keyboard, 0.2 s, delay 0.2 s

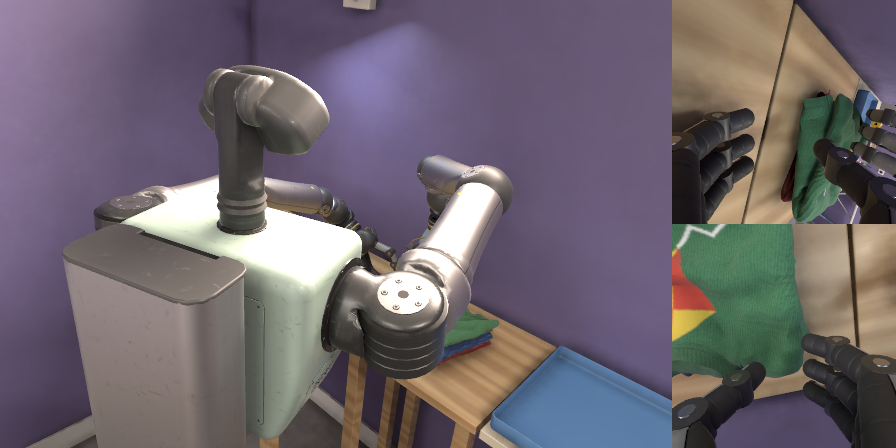R 300 683 1141, 7 100 5, -56 0 83, 30, tips 0 -25 145, 23 23 147, 0 24 146, -23 23 147. L 189 730 1228, 68 62 -39, 54 -78 -31, 49, tips 0 34 145, 23 -33 147, 0 -33 147, -23 -33 147. Base. Camera 788, 3 43 90, 100 -6 0

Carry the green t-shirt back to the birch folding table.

R> d1 r5 s3 i1 L> a1 r6 k2 q3 j2 x1 thumb 0 -1 0 index 0 1 0
